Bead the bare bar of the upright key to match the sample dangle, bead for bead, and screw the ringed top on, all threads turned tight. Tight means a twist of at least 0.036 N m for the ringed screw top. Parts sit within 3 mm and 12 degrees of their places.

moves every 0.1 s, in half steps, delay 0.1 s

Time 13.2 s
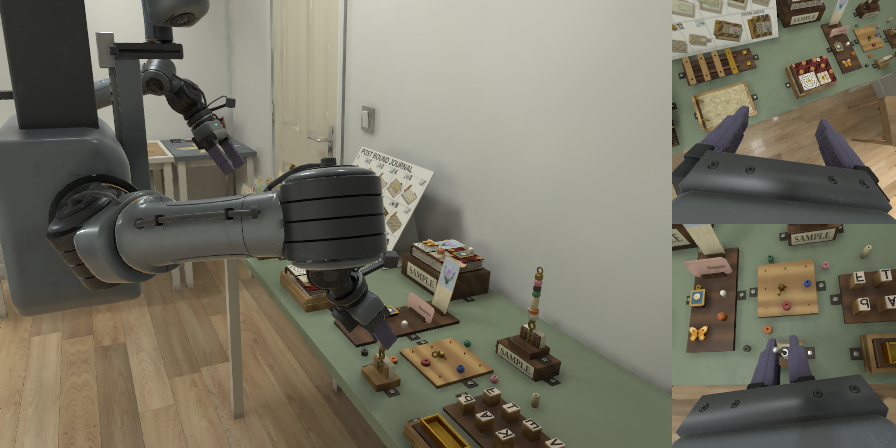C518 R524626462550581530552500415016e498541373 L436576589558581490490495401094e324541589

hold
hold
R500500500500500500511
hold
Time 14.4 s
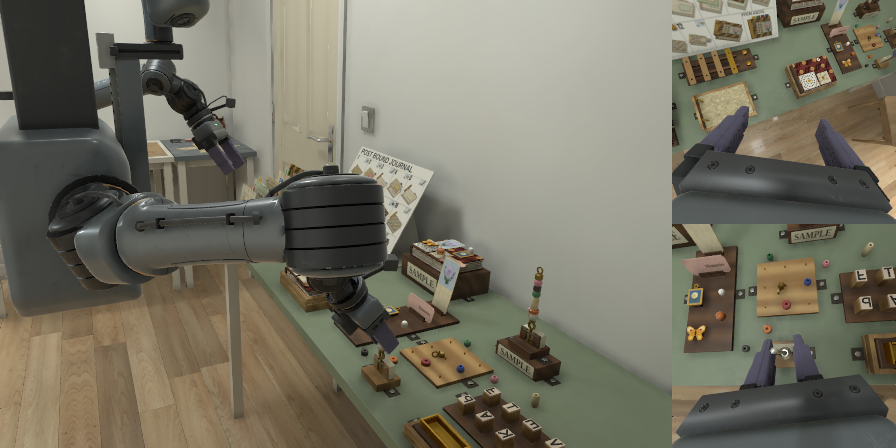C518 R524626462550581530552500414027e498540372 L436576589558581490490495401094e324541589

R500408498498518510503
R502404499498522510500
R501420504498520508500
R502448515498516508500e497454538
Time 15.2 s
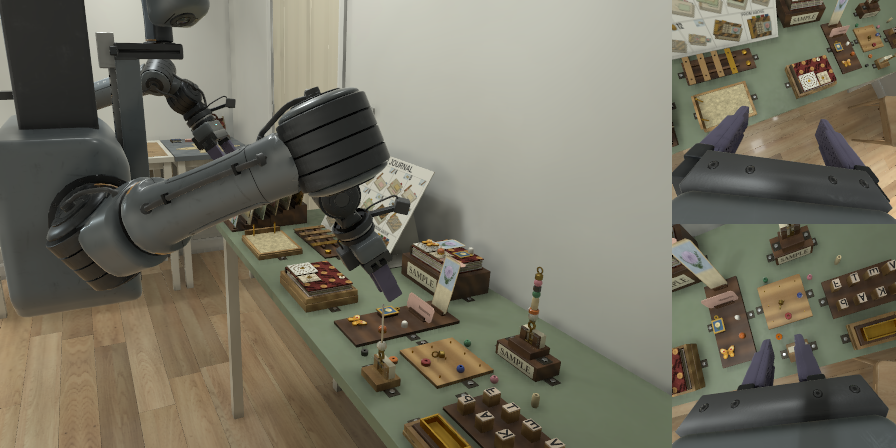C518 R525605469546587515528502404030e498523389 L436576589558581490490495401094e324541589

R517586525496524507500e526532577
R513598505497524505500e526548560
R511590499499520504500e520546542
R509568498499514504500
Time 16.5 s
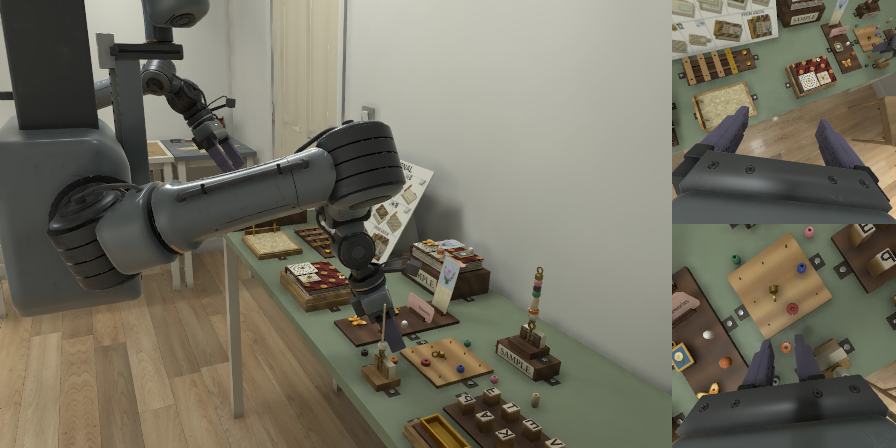C518 R531639476542591501504500400030e507538413 L436576589558581490490495401094e324541589

R506534501500500500500
R504518501
hold
hold
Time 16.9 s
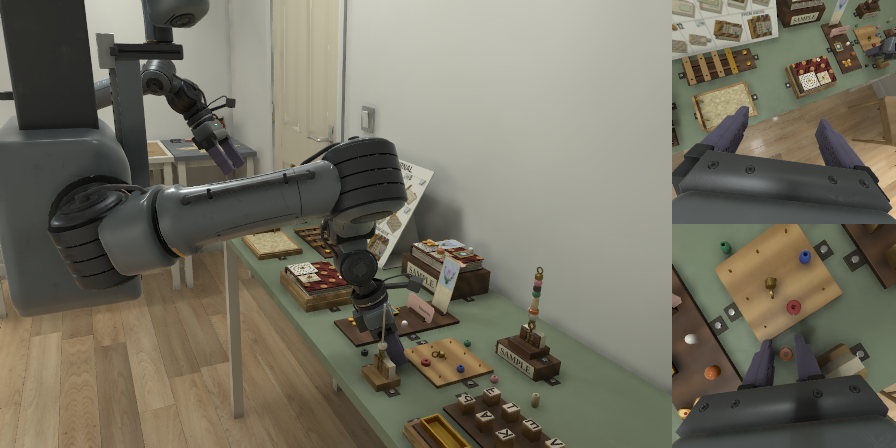C518 R532644476542591501504500400030e508541414 L436576589558581490490495401094e324541589

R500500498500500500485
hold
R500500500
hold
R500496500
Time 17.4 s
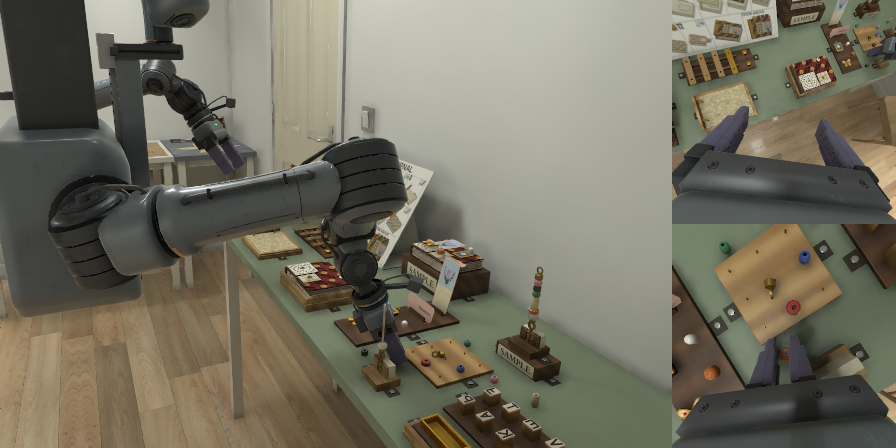C518 R532644476542591501504500400018e508541414 L436576589558581490490495401094e324541589

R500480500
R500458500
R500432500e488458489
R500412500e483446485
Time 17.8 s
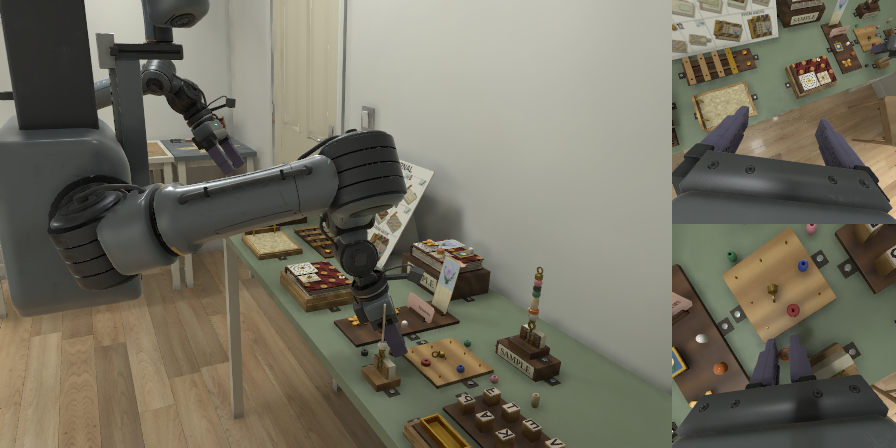C518 R532637476542591501504500400019e507538412 L436576589558581490490495401094e324541589

R499404496e479444476
R494408490500496502500e479450470
R491418485500484502500
R490434481500472502500
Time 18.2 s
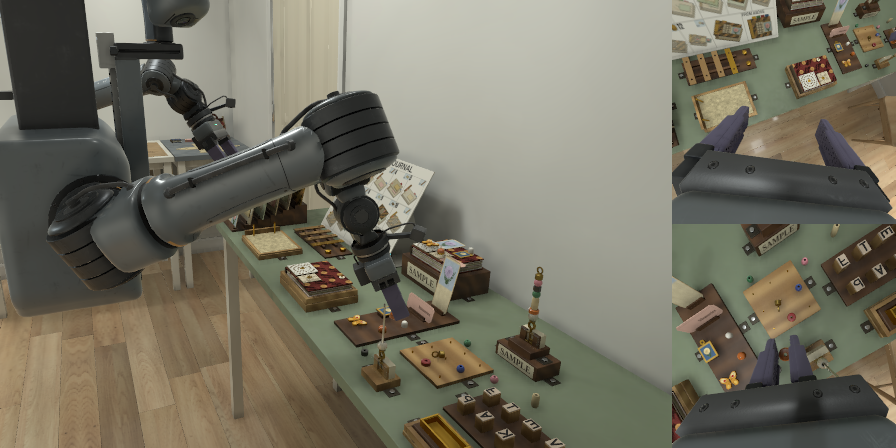C518 R531615474541591504509500400019e502524404 L436576589558581490490495401094e324541589

R487448476500468500500
R483458469500468500500
R479466462500468500500
R479474460500468500500
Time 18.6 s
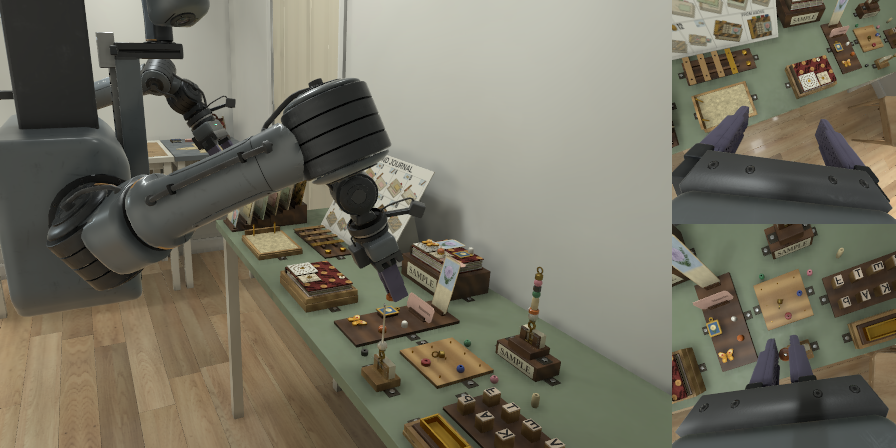C518 R527604467539591514533500406018e497522387 L436576589558581490490495401094e324541589

R483488469500476500500
R488500481500484500500
R494502492
R499502498
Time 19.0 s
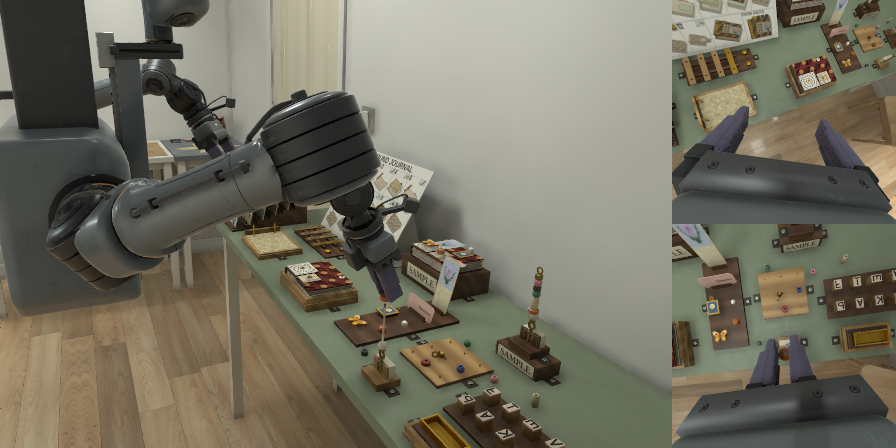C518 R525603463537591519546500411018e495524379 L436576589558581490490495401094e324541589

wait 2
R502502500
R502506499
R500508498
R500512500
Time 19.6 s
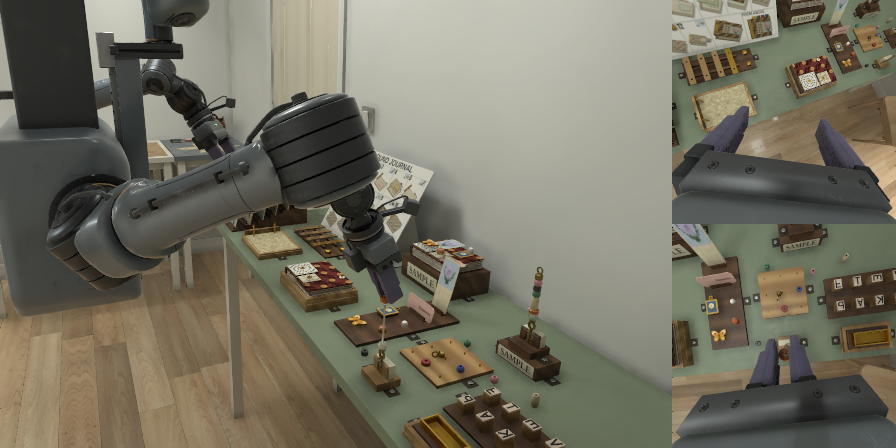C518 R525604462537591519546500411018e495525378 L436576589558581490490495401094e324541589

R500532500e505506505
R500554500500500498500
R498566500
R498570500500500500500
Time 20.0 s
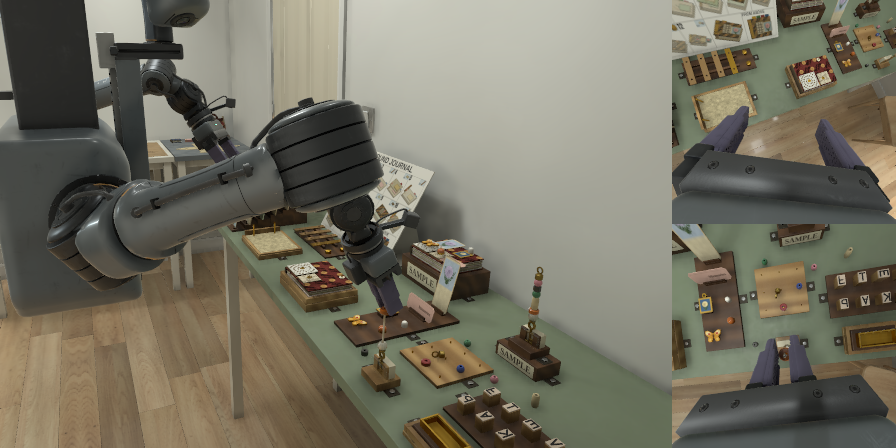C518 R525611462538591519546500411018e496527379 L436576589558581490490495401094e324541589

R500556500
R500534500
R500514500
hold
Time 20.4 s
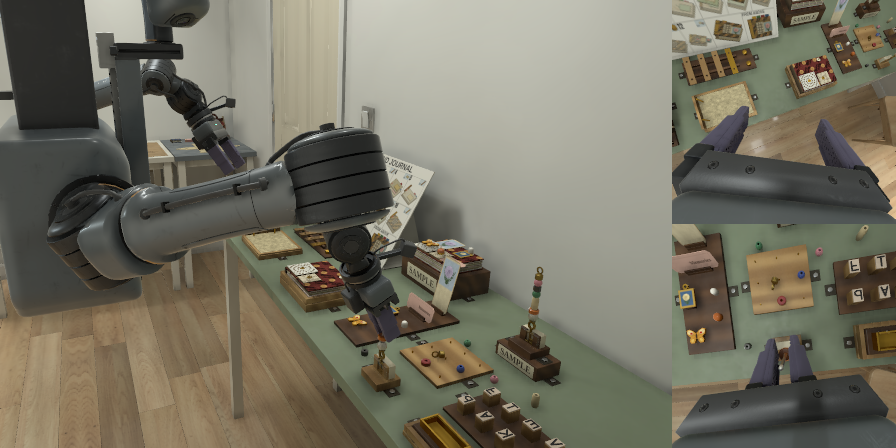C518 R525623462538591519546500411018e500533381 L436576589558581490490495401094e324541589

R500500500
hold
R500500500500500500511
hold
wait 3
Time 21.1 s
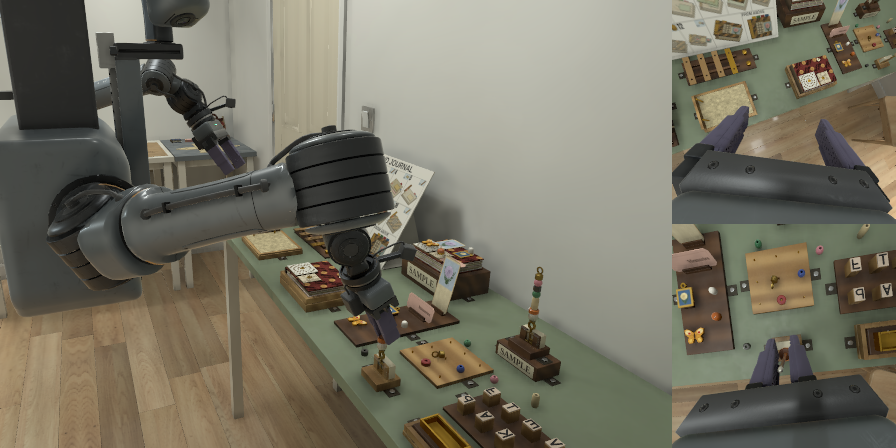C518 R525623462538591519546500411028e500533381 L436576589558581490490495401094e324541589

hold
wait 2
R500468500500500500495
R500436498500502498500e482464491
R505420497500504498500
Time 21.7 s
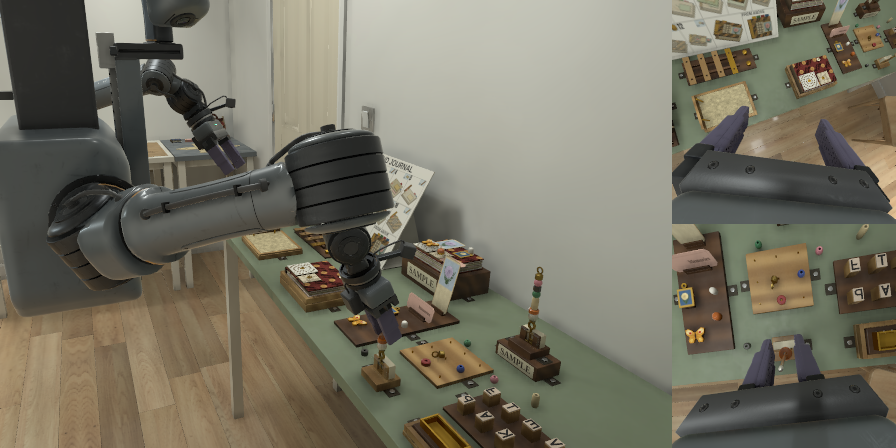C518 R525619462538591519545500411029e498529380 L436576589558581490490495401094e324541589

R514420495500504498500
R533442490500504498500
R554472483
R572504475500504498500
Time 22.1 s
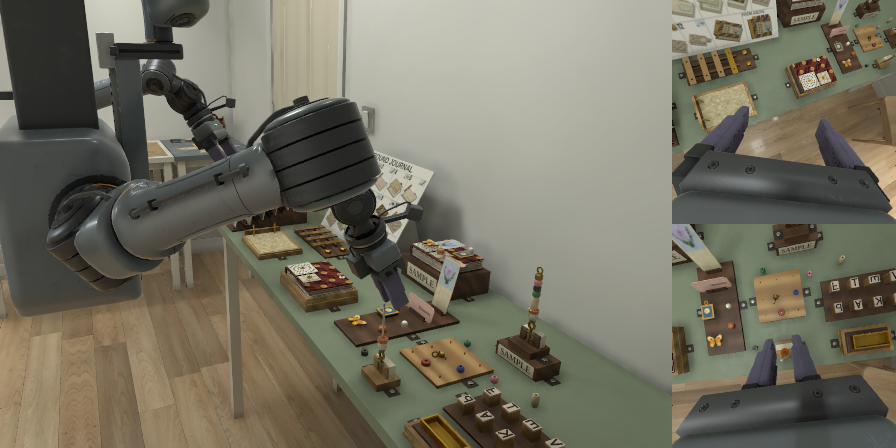C518 R530604461540590519543500410024e494526376 L436576589558581490490495401094e324541589

R586528470
R590538469501504496500e508528492
R590540469501506496500e508524494
R590540471503506497500e513534499
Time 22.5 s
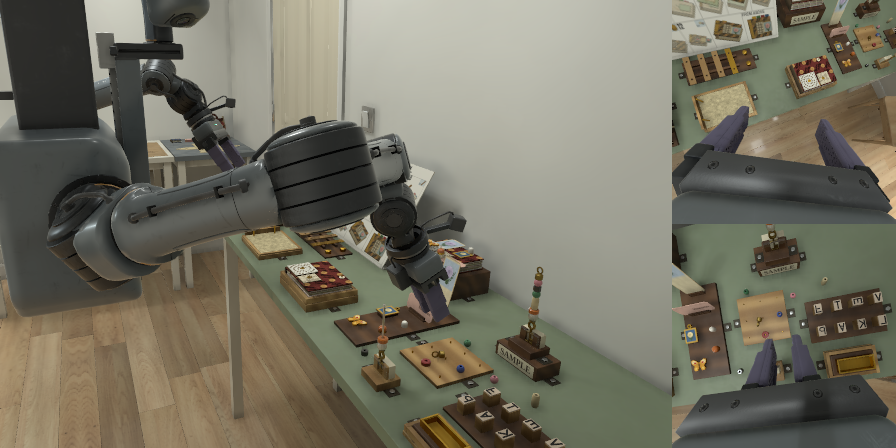C518 R546609455541589518540499409024e496531374 L436576589558581490490495401094e324541589

R590540471503504497500e515542500
R590540469501504496500e515538506
R590542469501504496500e516532512
R587546472501504496500e517528521
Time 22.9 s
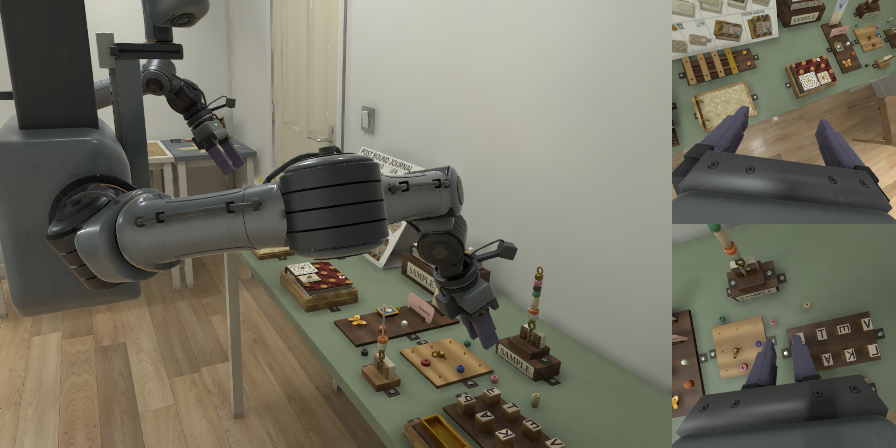C518 R566618448544588517537500407024e499538375 L436576589558581490490495401094e324541589

R581552475501504496500e518528525
R560554484503504497500e516530520
R534550494e514542512
R515532500500502498500
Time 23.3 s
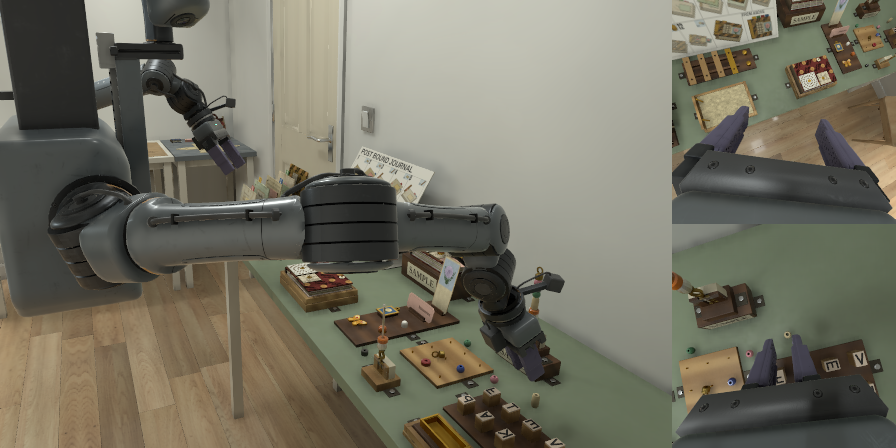C518 R583629443546587517534500406024e502545380 L436576589558581490490495401094e324541589

hold
hold
hold
R503528503
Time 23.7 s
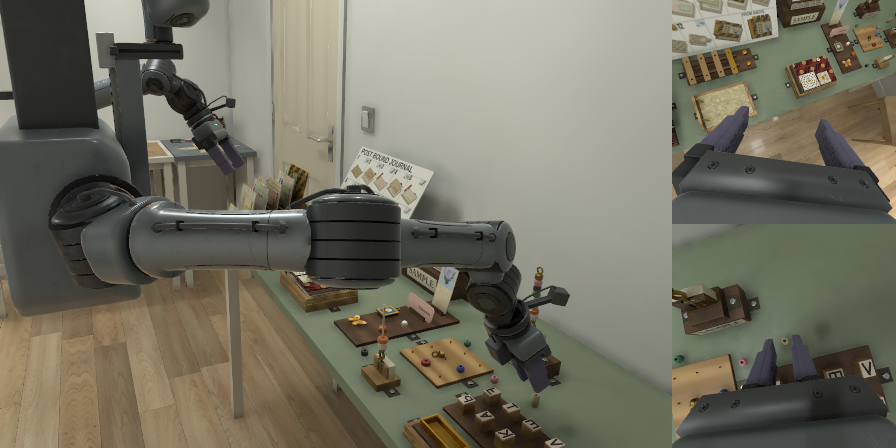C518 R585633443547587517533500406024e503548380 L436576589558581490490495401094e324541589

R509552504
R509552504
R507534504
R504518501
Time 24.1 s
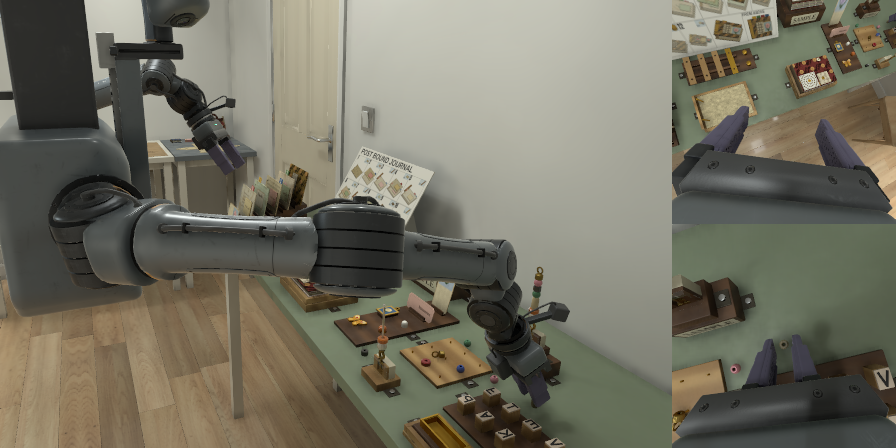C518 R586641443546587517533500406024e505553383 L436576589558581490490495401094e324541589

hold
hold
R500498500500500500485
hold
hold
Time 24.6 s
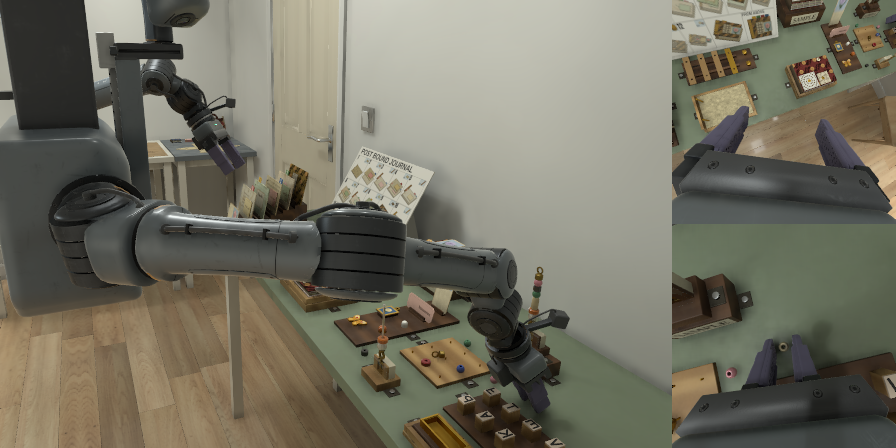C518 R587643444547587517533500406024e505554384 L436576589558581490490495401094e324541589

hold
hold
hold
R498496500
R496478501
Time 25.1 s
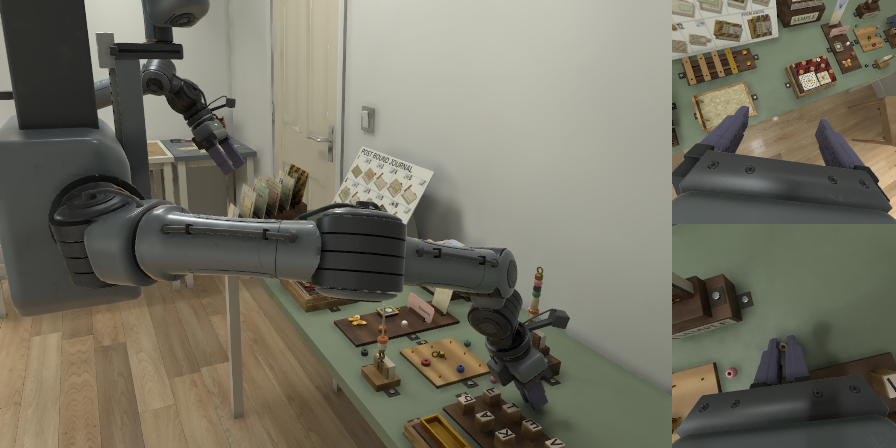C518 R587643444547587517533500406012e505554384 L436576589558581490490495401094e324541589

R489456503
R467440510500498500500
R440432518500496500500
R422436522500494500500
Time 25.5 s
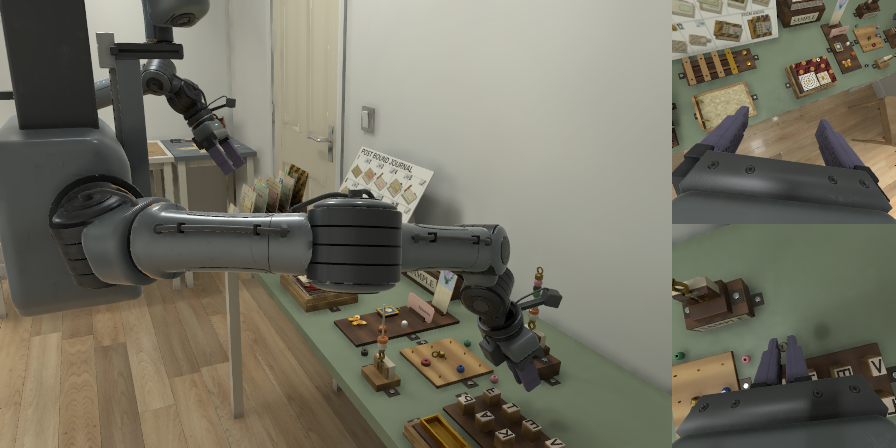C518 R579630446547587517535500406012e502548378 L436576589558581490490495401094e324541589

R414446524500494502500e479468468
R409450525500494502500e482470475
R407452526500494500500e483474479
R405456526
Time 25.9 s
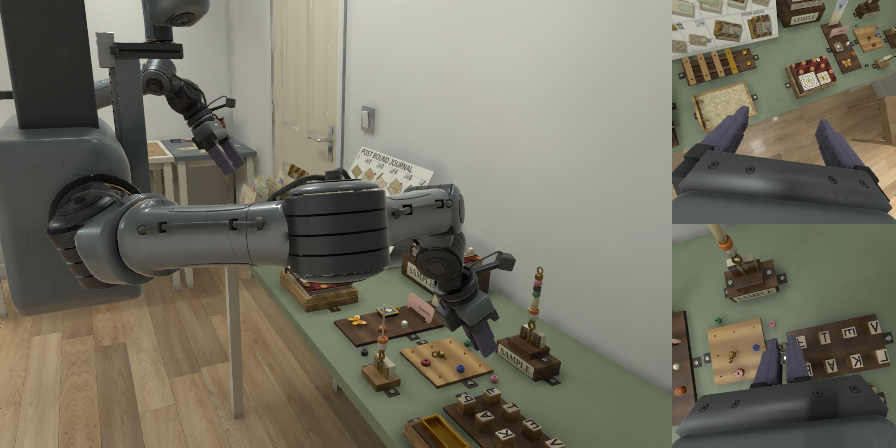C518 R560619451546587520539500408012e498542372 L436576589558581490490495401094e324541589

R405456526500496502500
R404456528500494502500
R404458528500494502500
R405458526500494502500
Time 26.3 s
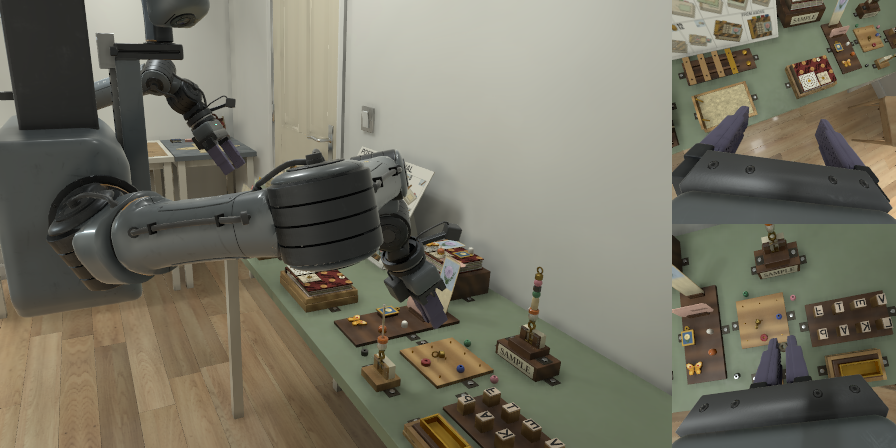C518 R538609457545587521543500410012e496537371 L436576589558581490490495401094e324541589

R409462525e496462516
R429476521500496500500e498466518
R451488515e496472516
R473496508500498502500e498484510
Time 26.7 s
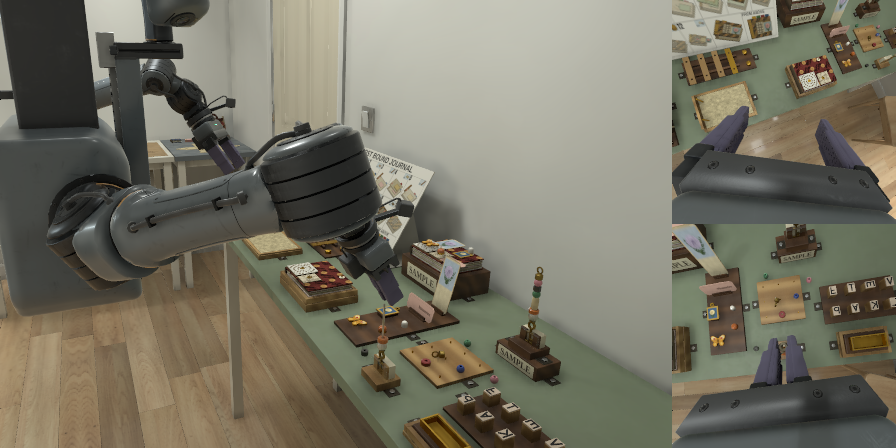C518 R524603460545586523545500411012e495531373 L436576589558581490490495401094e324541589

R491500502e499494504
hold
hold
R500504500
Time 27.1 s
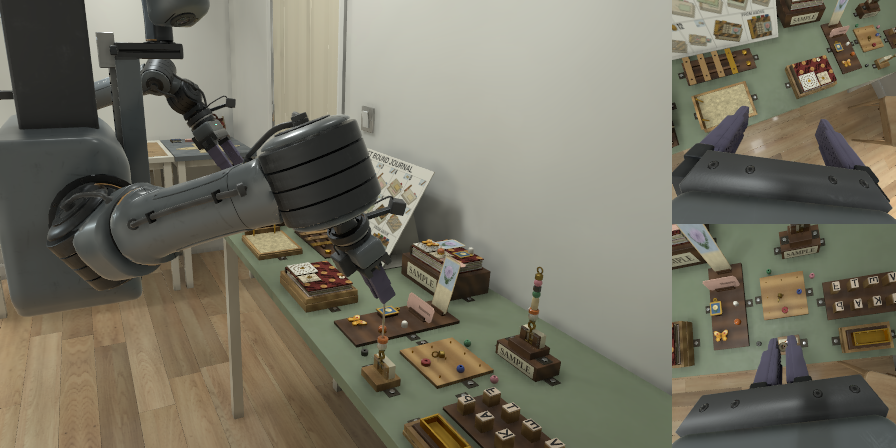C518 R522603461544587523545500411012e495529374 L436576589558581490490495401094e324541589

R502506500
R502508500
R500512500
R500528500
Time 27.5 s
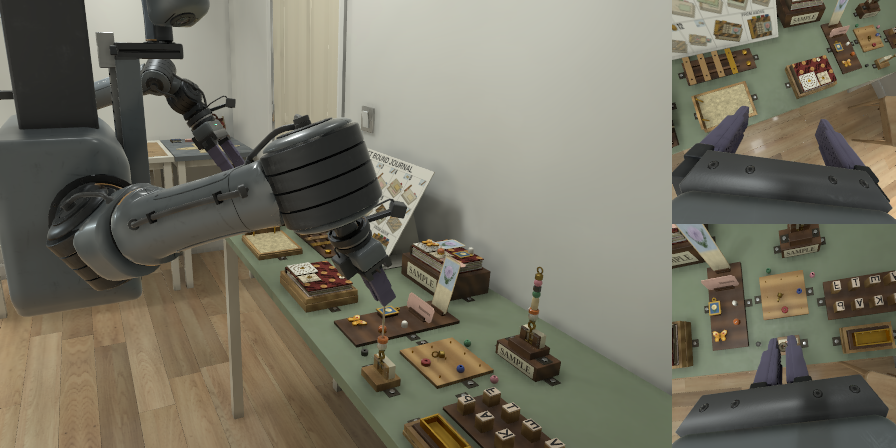C518 R522605461544587523546500411012e495530374 L436576589558581490490495401094e324541589

R500546500
R500558502
R500562500
R500548500
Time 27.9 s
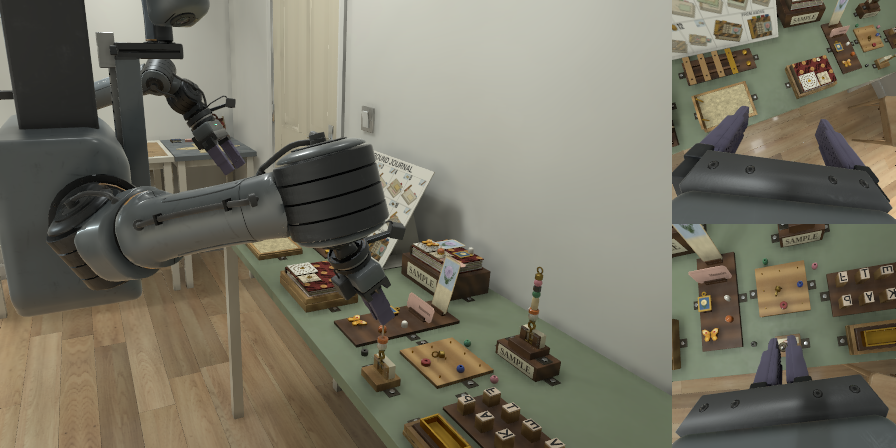C518 R522615461544587523545500411012e497534375 L436576589558581490490495401094e324541589

R498532500e505508505
R498516500
hold
hold
